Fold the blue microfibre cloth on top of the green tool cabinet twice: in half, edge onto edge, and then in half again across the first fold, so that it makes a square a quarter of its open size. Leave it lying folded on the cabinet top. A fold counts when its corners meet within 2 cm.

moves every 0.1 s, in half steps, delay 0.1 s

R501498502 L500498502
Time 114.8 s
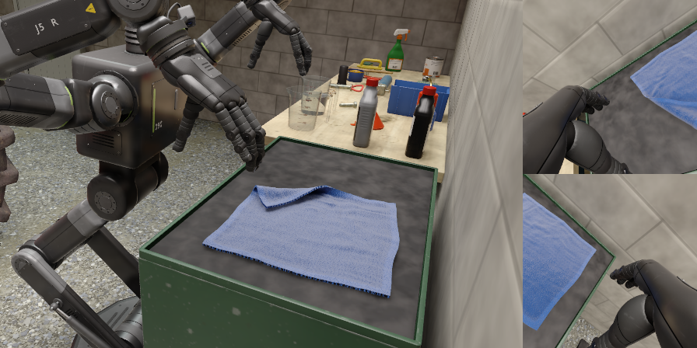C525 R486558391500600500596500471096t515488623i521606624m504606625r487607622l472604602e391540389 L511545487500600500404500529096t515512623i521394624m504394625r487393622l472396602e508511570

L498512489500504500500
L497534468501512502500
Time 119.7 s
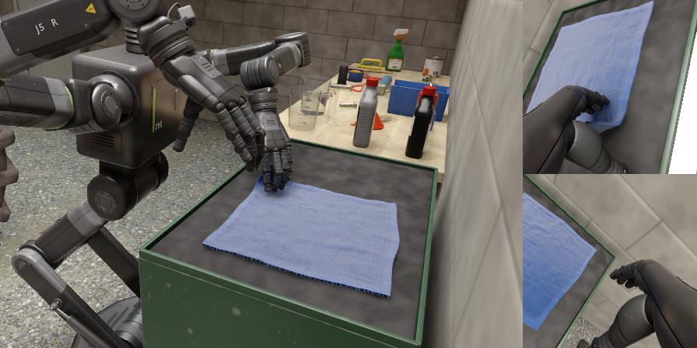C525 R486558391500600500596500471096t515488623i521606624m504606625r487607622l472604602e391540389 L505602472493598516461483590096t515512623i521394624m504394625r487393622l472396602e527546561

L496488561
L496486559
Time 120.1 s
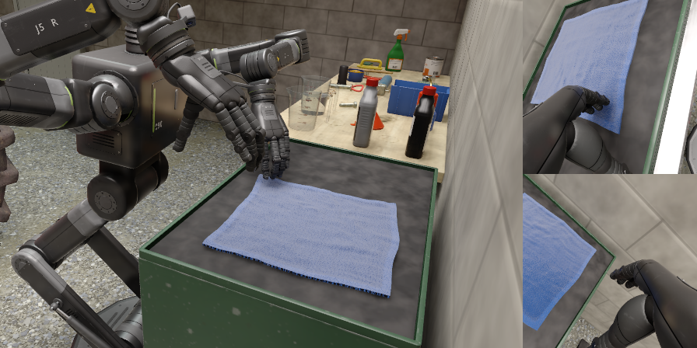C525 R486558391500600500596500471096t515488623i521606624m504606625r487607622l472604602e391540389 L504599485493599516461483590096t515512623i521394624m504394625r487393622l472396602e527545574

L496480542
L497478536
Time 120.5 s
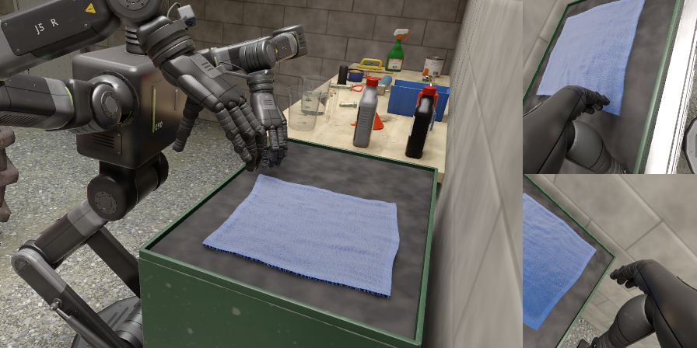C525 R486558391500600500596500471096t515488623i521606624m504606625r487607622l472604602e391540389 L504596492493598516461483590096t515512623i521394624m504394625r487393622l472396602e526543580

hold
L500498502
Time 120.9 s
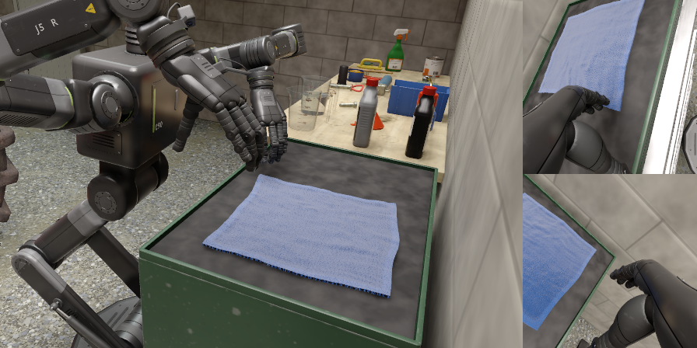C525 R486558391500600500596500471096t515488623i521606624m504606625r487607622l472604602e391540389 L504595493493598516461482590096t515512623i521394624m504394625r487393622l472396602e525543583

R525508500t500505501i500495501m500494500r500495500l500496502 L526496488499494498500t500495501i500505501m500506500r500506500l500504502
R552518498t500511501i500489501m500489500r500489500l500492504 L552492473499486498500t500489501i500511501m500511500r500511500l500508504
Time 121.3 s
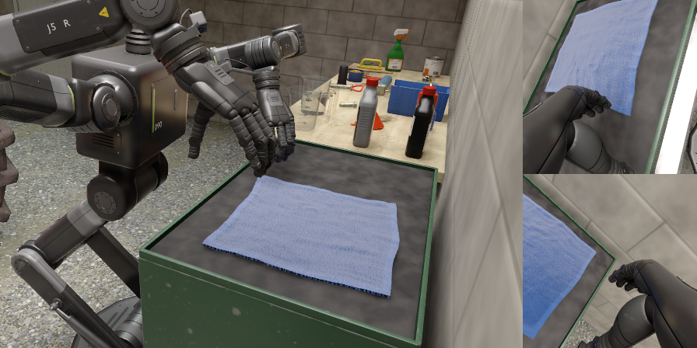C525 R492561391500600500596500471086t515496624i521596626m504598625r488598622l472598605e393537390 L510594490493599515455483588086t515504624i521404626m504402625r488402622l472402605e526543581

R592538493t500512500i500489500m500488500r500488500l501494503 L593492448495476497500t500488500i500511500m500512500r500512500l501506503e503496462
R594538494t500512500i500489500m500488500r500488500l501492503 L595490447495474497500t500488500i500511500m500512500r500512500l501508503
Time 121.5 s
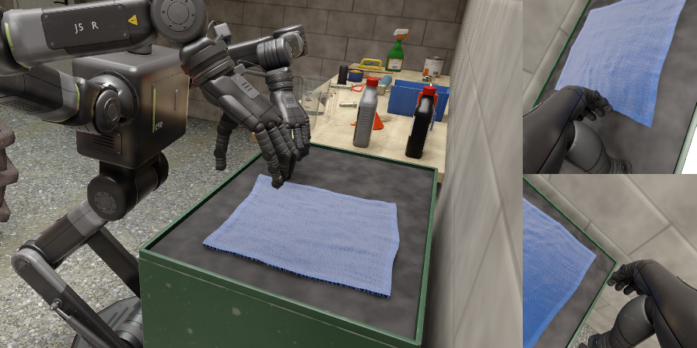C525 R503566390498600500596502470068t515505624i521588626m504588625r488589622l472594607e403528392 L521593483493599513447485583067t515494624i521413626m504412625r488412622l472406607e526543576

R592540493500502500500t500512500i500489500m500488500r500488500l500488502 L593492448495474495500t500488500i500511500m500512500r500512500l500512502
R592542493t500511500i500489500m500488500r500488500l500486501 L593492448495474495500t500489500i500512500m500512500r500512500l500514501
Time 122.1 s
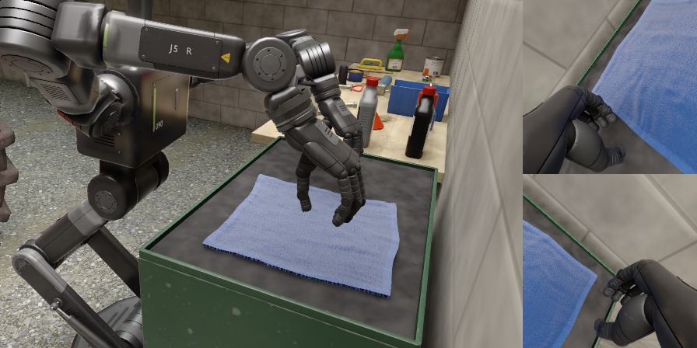C525 R529578387497600501595503469033t515523625i521571626m504571625r488571622l472574610e426522395 L548592468493599508428490568033t515478625i521430626m504429625r488429622l472426610e527544562

R586546494t500505499i500495499m500497499 L591500448495474495500t500495499i500504499m500503499
R583550495500502500500t500502500i500499500m500499500 L591506448495474495500t500498500i500501500m500501500
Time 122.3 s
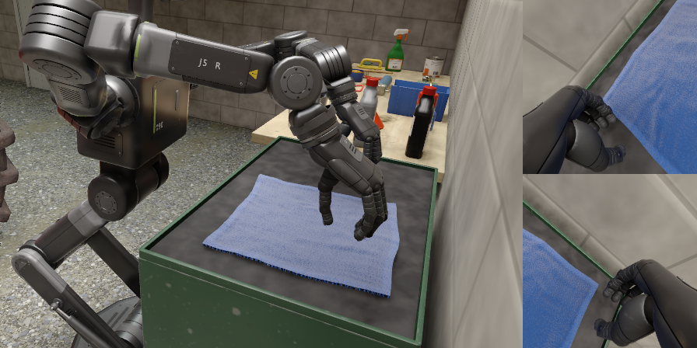C525 R537583386497600501595503469032t515522624i521569626m504570625r488570622l472573609e435523396 L557591462494600506422492562032t515478624i521431626m504430625r488430622l472427609e526545555

R575554495i500501500 L586512451495476495500i500499500
R565554495 L577518455495478495500
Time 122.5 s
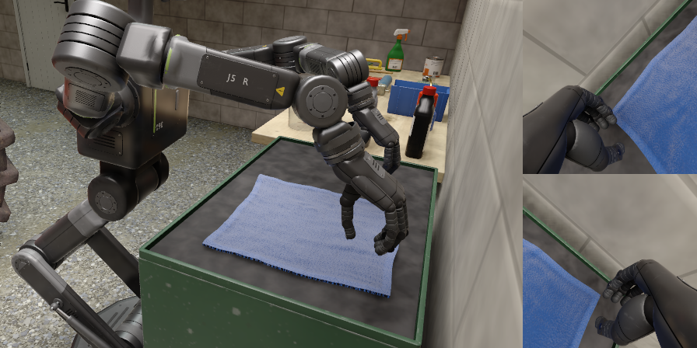C525 R546588386496600501595504468028t515525624i521568625m504569625r488570622l472572610e445526398 L566592457495600505416493554028t515475624i521432625m504431625r488430622l472428609e524547546

R546550497 L557528468497480495500
R527544500 L536532480497484497500
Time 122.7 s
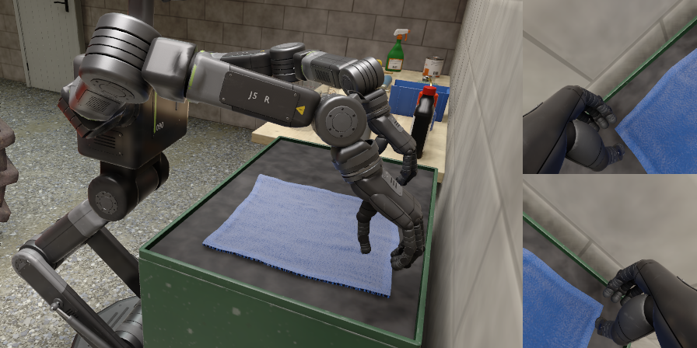C525 R552594385496600501595504468030t515524624i521569625m504569625r488570622l472572610e452529400 L574595452495600503413495548030t515476624i521431625m504431625r488430622l472428609e522550537

R510524502498502500500 L516522492
R501506504
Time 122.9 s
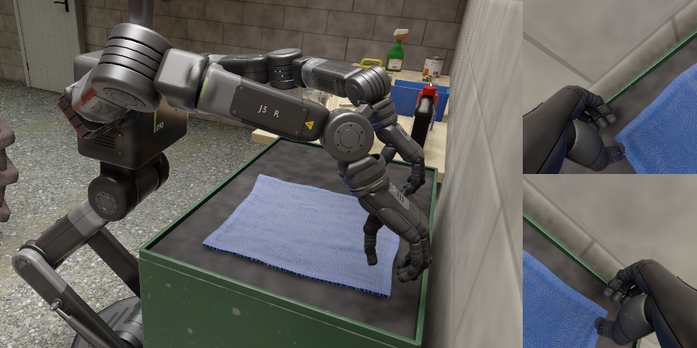C525 R555599385496600501595504468030t515524624i521569625m504569625r488570622l472572610e457533400 L577599450496600502410495543030t515476624i521431625m504431625r488430622l472428609e519554530

R499496504 L497498503499500498500
hold
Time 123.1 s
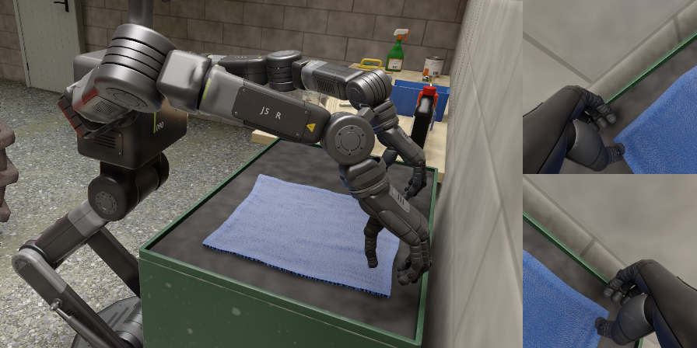C525 R555599385496600501594504467030t515524624i521569625m504569625r488570622l472572610e457532401 L578599450496600502410496543030t515476624i521431625m504431625r488430622l472428609e519554530

hold
hold
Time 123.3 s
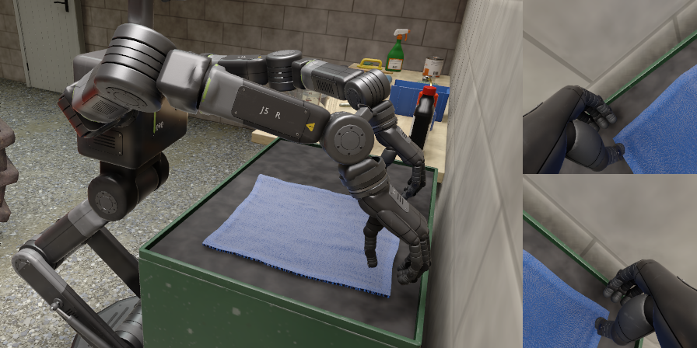C525 R555599385496600501594504467030t515524624i521569625m504569625r488570622l472572610e457532401 L577599450497600501410496544030t515476624i521431625m504431625r488430622l472428609e519554531

hold
hold
R497492505
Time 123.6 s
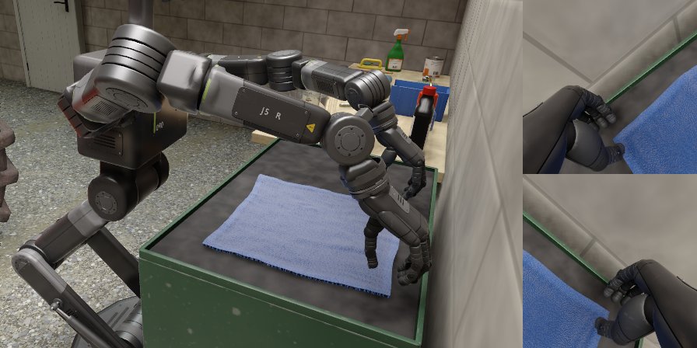C525 R555599385496600501594504467030t515524624i521569625m504569625r488570622l472572610e457533401 L577599450497600501410496544030t515476624i521431625m504431625r488430622l472428609e519554531

L499496504
hold
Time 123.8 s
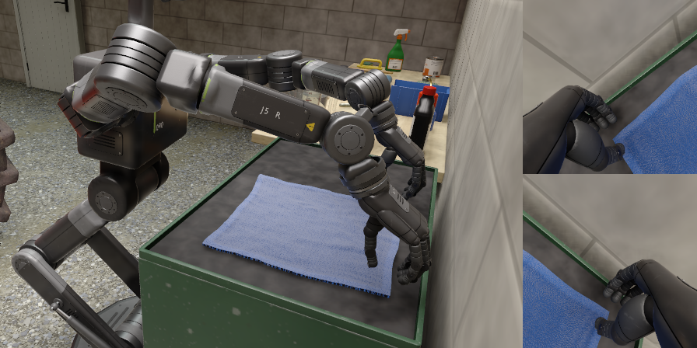C525 R555599385496600501594504467030t515524624i521569625m504569625r488570622l472572610e457532401 L577599450497600501410496543030t515476624i521431625m504431625r488430622l472428609e519554531

hold
hold
R499512504 L497512503
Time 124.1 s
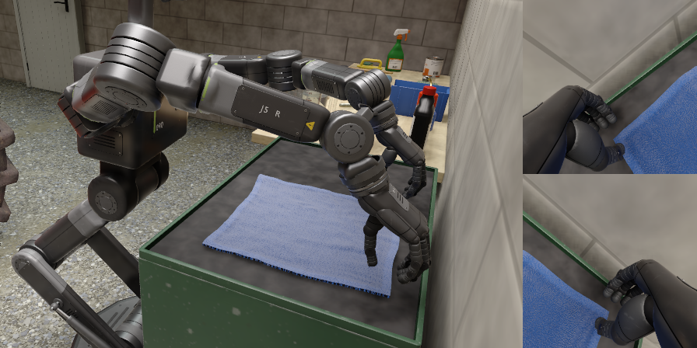C525 R555599385496600501594504467030t515524624i521569625m504569625r488570622l472572610e457532401 L578599450497600501410496543030t515476624i521431625m504431625r488430622l472428609e519554530

R499526506 L497526503
R499534506 L499534504
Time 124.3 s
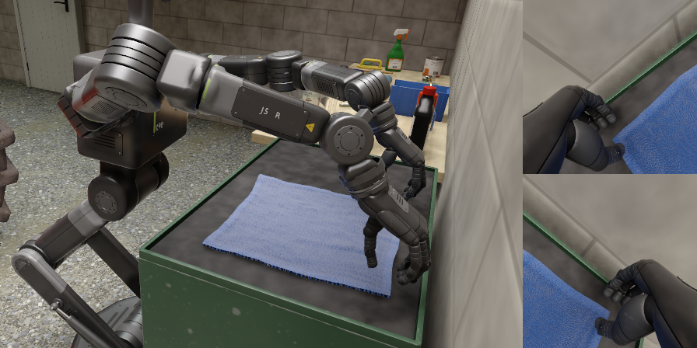C525 R555601385496600501594504467030t515524624i521569625m504569625r488570622l472572610e457533401 L577601450497600501410496544030t515476624i521431625m504431625r488430622l472428609e520555531

R499528504 L499530504
R497522503 L497524503
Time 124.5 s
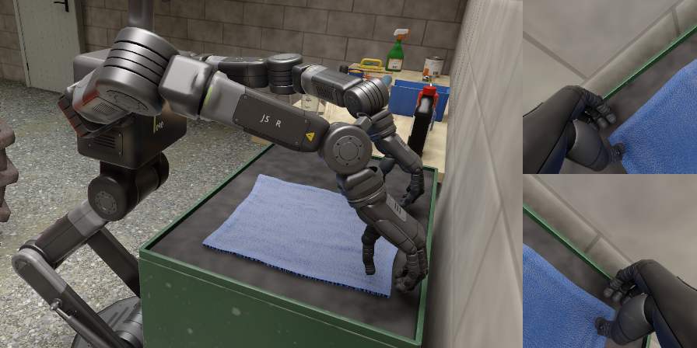C525 R555604385496600501594504467030t515524624i521569625m504569625r488570622l472572610e457534400 L578604450497600501410496543030t515476624i521431625m504431625r488430622l472428609e520556531

R497514503 L497516503
R498506501 L497508503
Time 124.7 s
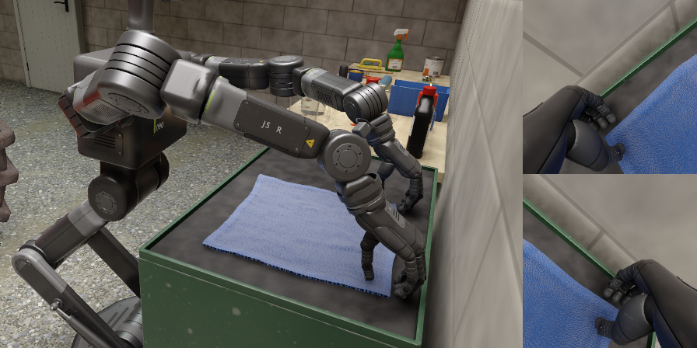C525 R555607386496600501594504467030t515524624i521569625m504569625r488570622l472572610e458535400 L577607450497600501410496544030t515476624i521431625m504431625r488430622l472428609e520558531

hold
hold
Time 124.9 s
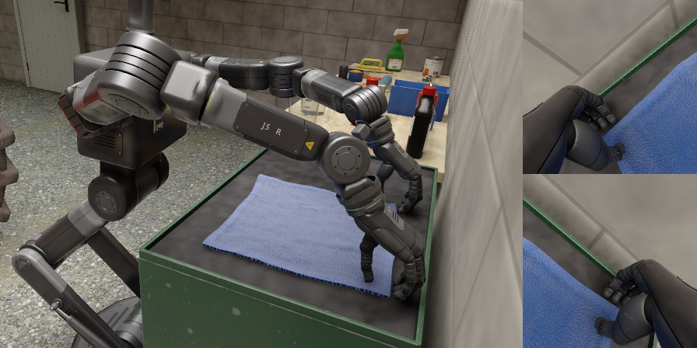C525 R555607385496600501594504467030t515524624i521569625m504569625r488570622l472572610e458535400 L577607450497600501410496544030t515475624i521431625m504431625r488430622l472428609e520558531

hold
R497500503t500505500i500495500m500495500r500495500l500495500 L497500503t500495500i500505500m500505500r500505500l500505500
R495498505 L495502505
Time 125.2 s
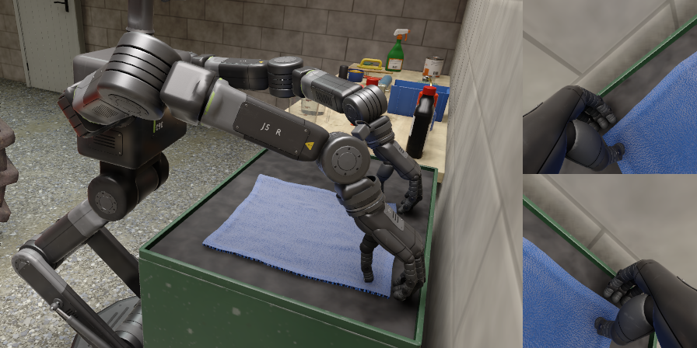C525 R555607385496600501594504467028t515525625i521568626m504568625r488569622l472571610e458535400 L577607450497600501410496544028t515475624i521431626m504432625r488431622l472429610e520558531

R493498504t500505500i500494500m500495500r500495500l500495500 L492502506t500495500i500506500m500505500r500505500l500505500
R493500504t500505500i500494500m500495500r500495500l500494500 Lt500495500i500506500m500505500r500505500l500506500
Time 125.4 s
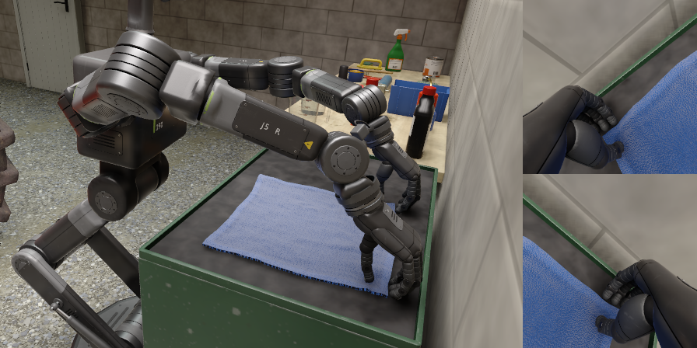C525 R554607386496600501594504467022t515527625i521565626m504565625r488566622l472568610e458535400 L577607450497600501410496543022t515472625i521435626m504435625r488434622l472432610e520558532

R493500504t500505500i500494500m500495500r500495500l500494500 L495502505t500496500i500506500m500505500r500505500l500506500
R493500504t500505500i500494500m500495500r500494500l500494500 L494502507t500495500i500506500m500505500r500505500l500506500
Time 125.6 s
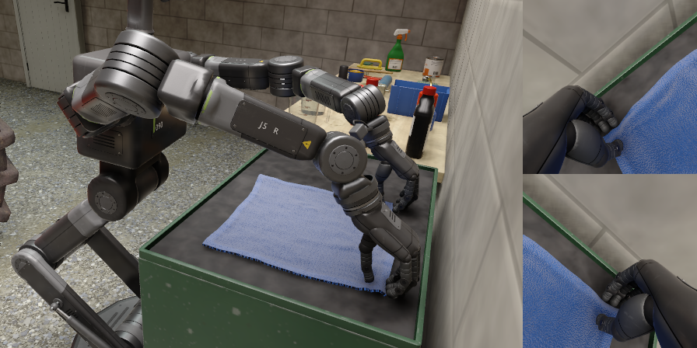C525 R553607386496600501594504467015t515530625i521560626m504561626r488562622l472563610e457534400 L576607451497600501410496543015t515469625i521439626m504439626r488438622l472437610e521558532

R493500502t500506500i500494500m500494500r500494500l500494500 L492502506t500495500i500506500m500506500r500505500l500506500
R493500502t500506500i500494500m500494500r500494500l500494500 L492502506t500495500i500507500m500506500r500505500l500506500
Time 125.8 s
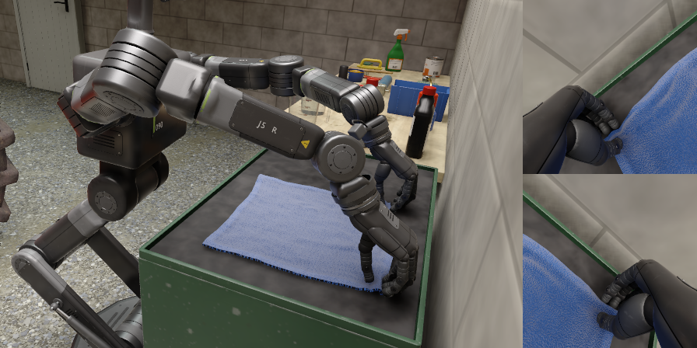C525 R553607386496600501594504467011t515532625i521558626m504559626r488559622l472560610e457534400 L576607451497600501410496544011t515467625i521441626m504441626r488441622l472440610e521558533

R493500504t500507499i500493499m500494499r500494500l500494500 L494502507t500495500i500507500m500506500r500505500l500506500
R491500504500500500500t500508499i500491498m500494499r500494500l501494500 L495502505t500495500i500508499m500506500r500505500l500506500
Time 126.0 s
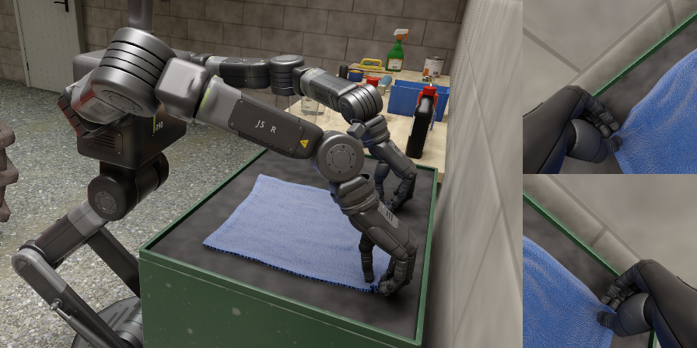C525 R553607386497600501594504467006t514534625i521557627m504554626r487554622l472555610e456534400 L575607451497600501410496543003t515464625i521445627m504446626r488445622l472444610e522558534

Rt501503499i500495499m500495500r500494500l501494499 L495502505t500494500i500508498m500506500r500506500l501506500
R491500502m500495500r500495500 L493502504t500493500m500507499r500506500l501505499
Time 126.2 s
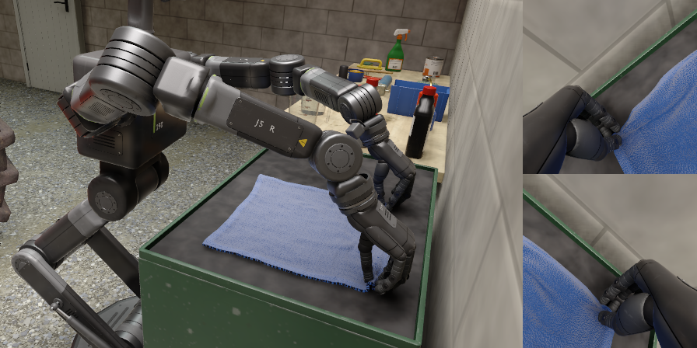C525 R552607387497600501594504467002t514535625i522553626m504552626r487550622l472552609e456533399 L575607451497600501410497543001t515463625i522447626m504448627r487448622l472448610e522558535

Rt501504499i499497499m500498499l500497500 Lt501485495i499512496m500506497r500505500
R495500503t502518494i499490496m500497497 Lt503471487i497518492m501510494
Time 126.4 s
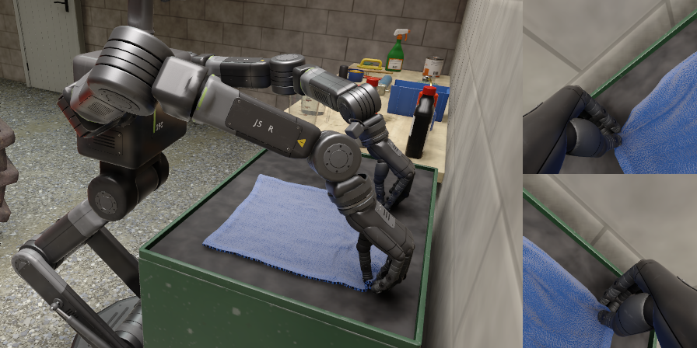C525 R552607387497600501594504467002t515535625i522554626m504551626r487548622l473550609e455533399 L574607451497600501410497543000t515463626i522448626m504448628r487451622l473451609e522557535

Rt503530488i498484493m501493496 Lt505461479i496523488m501513492
Rt505538481i498479490m501490494 Li495522489
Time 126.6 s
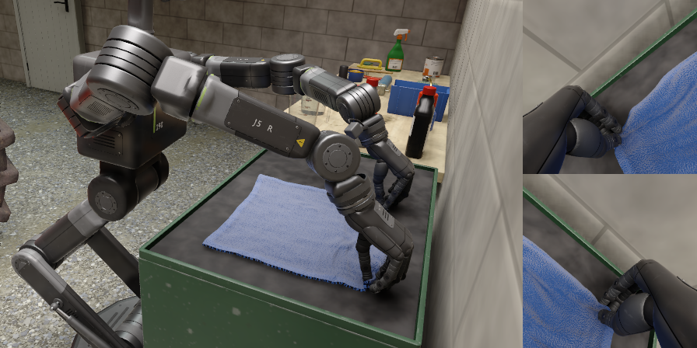C525 R551607387497600501594504467000t515537625i521553626m504551625r487547622l472549609e455533399 L574607451497600501410497543000t515461625i524451625m503449627r487453622l473451609e522557535

Lm502513493
hold
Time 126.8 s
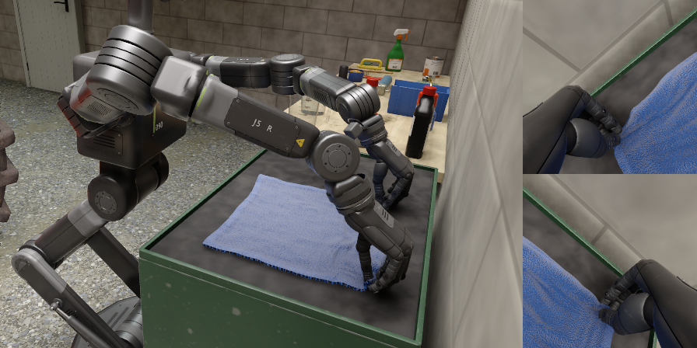C525 R551607387497600501594504467000t514538625i520553626m504551625r487547622l472549609e455533399 L574607451497600501410497544000t514461625i522450626m501449626r487453622l473451609e522557535

hold
R498484501 L499488506
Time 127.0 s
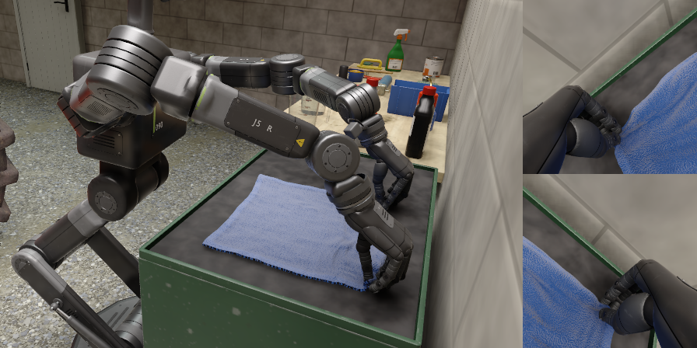C525 R551607387496600501594504467000t514538624i520553626m503551625r487547622l472549609e455533399 L574607451497600501410497544000t515460625i523450626m504449626r487453622l473451609e522557535

R493468504 L494470507
R486446507 L485448511
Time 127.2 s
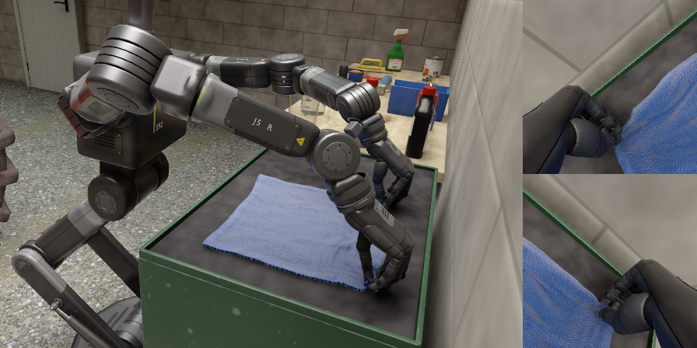C525 R551605387496600501594504467000t514538624i520553626m503551625r487547622l472549609e455533399 L574606452496600501410496544000t515460625i523450626m505449626r487453622l473451609e522557535

R474434512 L476432515
R463422516e455476489 L463424518
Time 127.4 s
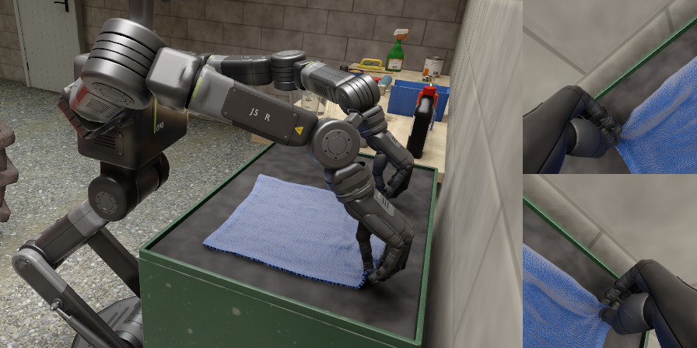C525 R550600387496600501594504467000t514538624i520553626m503551625r487547622l472549609e453531399 L573600452497600501410496543000t515460625i523450626m505449626r487453622l473451609e522555536

R452422519 L452422521
R443428521 L442428525
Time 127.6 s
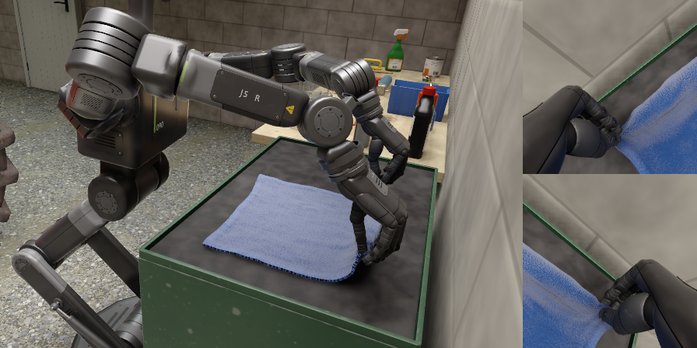C525 R546592389497600501594503467000t514538624i520553626m503551625r487547622l472549609e448528398 L569593454497600501410497543000t515460625i523450626m505449626r487453622l473451609e522551539

R436440526 L436440528
R436454526 L436454528
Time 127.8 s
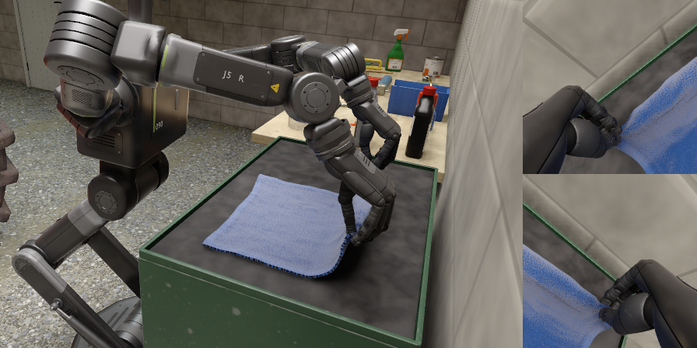C525 R539585391497600501594503467000t514538624i520553626m503551625r487547622l472549609e439523397 L561585457497600501410497543000t515460625i523450626m505449626r487453622l473451609e523544545

R443472523 L442470525
R464486514 L463486518
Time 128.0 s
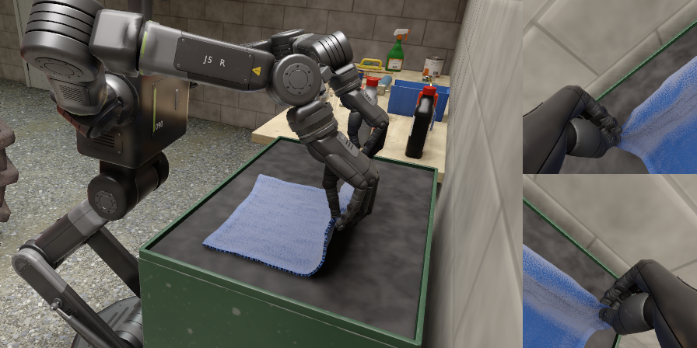C525 R533581394497600501594503467000t514538624i520553626m503551625r487547622l472549609e433522396 L555581459497600501410497543000t515460625i523450626m505449626r487453622l473451609e523542548

hold
hold
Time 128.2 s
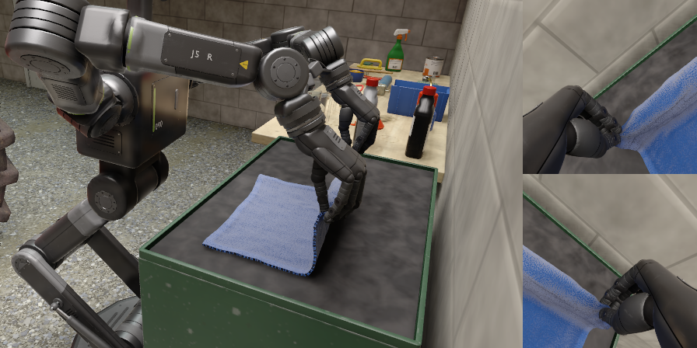C525 R531581394497600501594503467000t514538624i520553626m503551625r487547622l472549609e431522396 L553581460497600501410497543000t515460625i523450626m505449626r487453622l473451609e523541549

R501500502
hold
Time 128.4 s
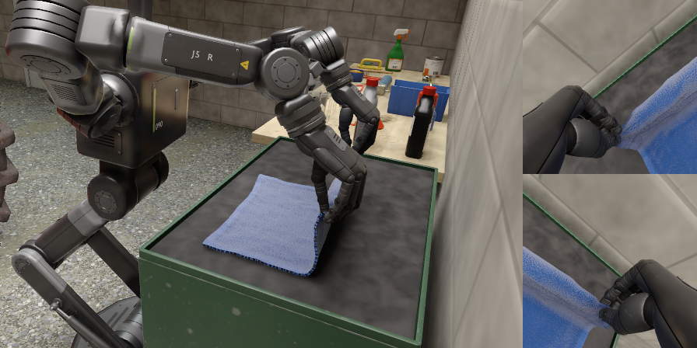C525 R531581394496600501594504467000t514538624i520553626m503551625r487547622l472549609e432522396 L554581460497600501410496543000t515460625i523450626m505449626r487453622l473451609e523541549

hold
hold
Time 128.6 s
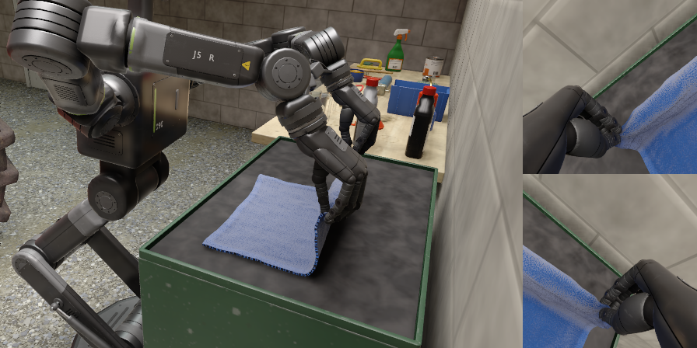C525 R531581394496600501594504467000t514538624i520553626m503551625r487547622l472549609e432522396 L554581460497600501410496543000t515460625i523450626m505449626r487453622l473451609e523541549

hold
R477500509 L479502511
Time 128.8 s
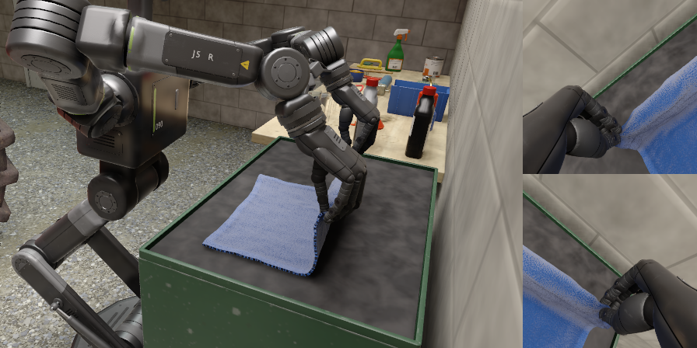C525 R531581394496600501594504467000t514538624i520553626m503551625r487547622l472549609e432522396 L553581460497600501410496543000t515460625i523450626m505449626r487453622l473451609e523541549

R455506518 L458506519e502490519
R434510525 L436510526e502488525
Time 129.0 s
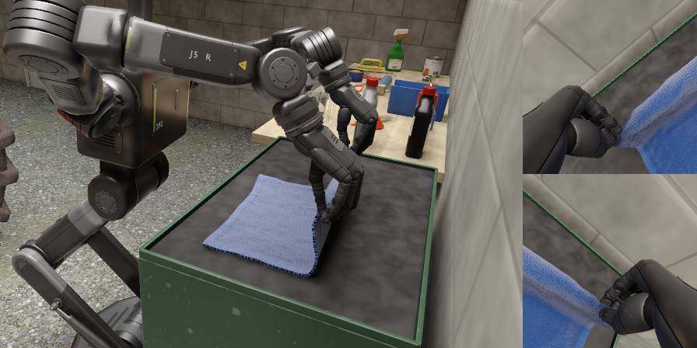C525 R528582396496600501594504467000t514538624i520553626m503551625r487547622l472549609e428522395 L550582461497600501410496544000t515460625i523450626m505449626r487453622l473451609e524541551

R425514529 L427514530e502490525
R418522532 L422522533e504496528
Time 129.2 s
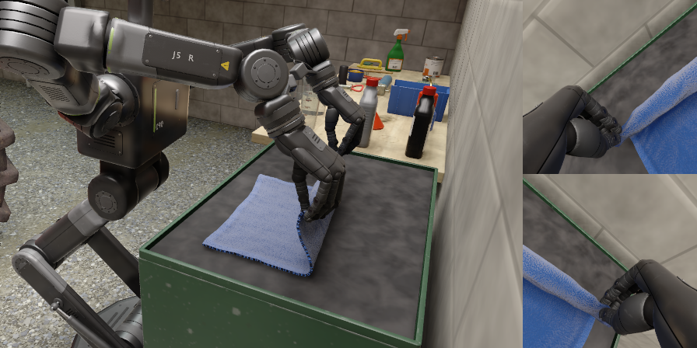C525 R520583398497600501594503467000t514538624i520553626m503551625r487547622l472549609e421523394 L543584464497600501410497543000t515460625i523450626m505449626r487453622l473451609e524540554

R416530531 L422528535
R416534531 L420534534
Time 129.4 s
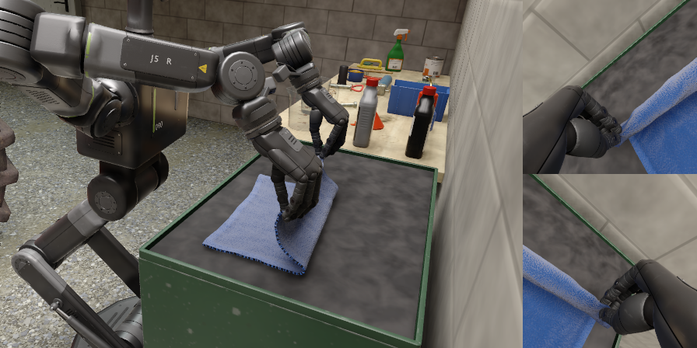C525 R514585401497600501594503467000t514538624i520553626m503551625r487547622l472549609e417524393 L537586466497600501410497543000t515460625i523450626m505449626r487453622l473451609e524539555

R418536532 L422538533
R425540529 L427540530
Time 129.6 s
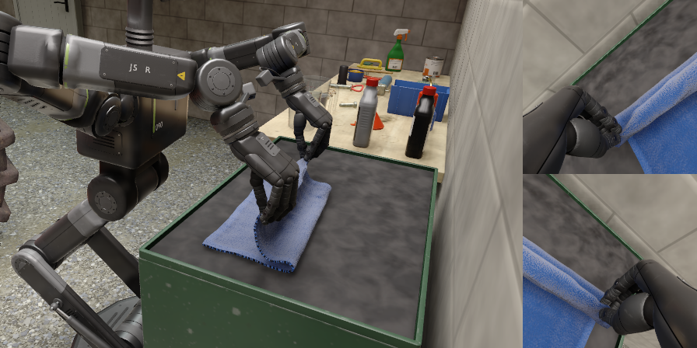C525 R506589403497600501594503467000t514538624i520553626m503551625r487547622l472549609e410528391 L529589469497600501410497543000t515460625i523450626m505449626r487453622l473451609e524540557

R432540527 L436540528
R446540520 L449540523e501508494
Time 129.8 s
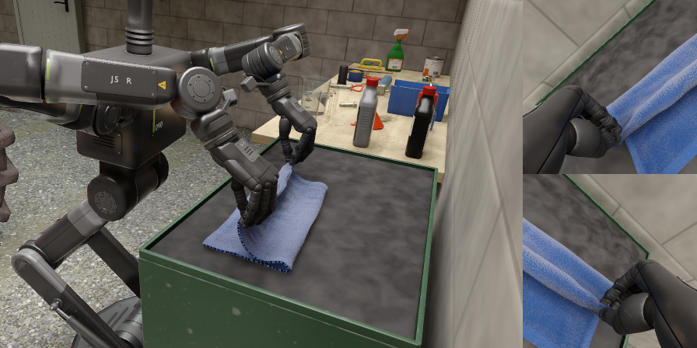C525 R499593406497600501594503467000t514538624i520553626m503551625r487547622l472549609e404534389 L522593472497600501410497543000t515460625i523450626m505449626r487453622l473451609e525541558

R459540517 L463540518e503508497
R477538511 L479538511e502510492
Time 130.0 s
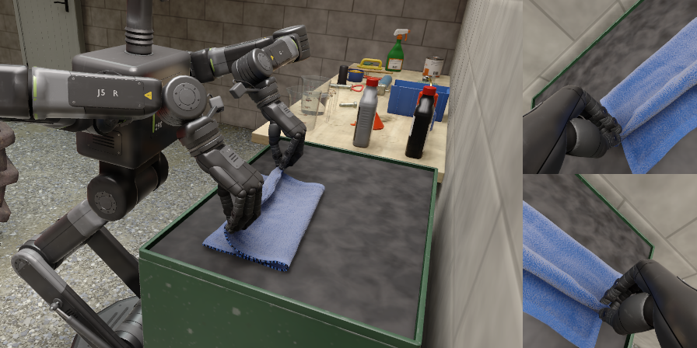C525 R493597408497600501594503467000t514538624i520553626m503551625r487547622l472549609e399540387 L517597474497600501410497543000t515460625i523450626m505449626r487453622l473451609e525542558

R490532506 L490532506
R498518501 L497520503
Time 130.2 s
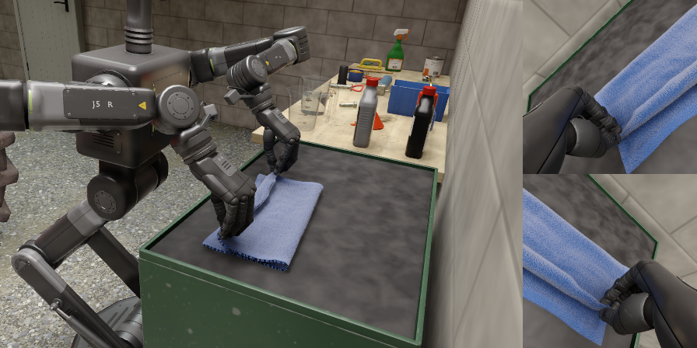C525 R491602409497600501594503467000t514538624i520553626m503551625r487547622l472549609e397546386 L515602474497600501410497543000t515460625i523450626m505449626r487453622l473451609e526543558

hold
hold
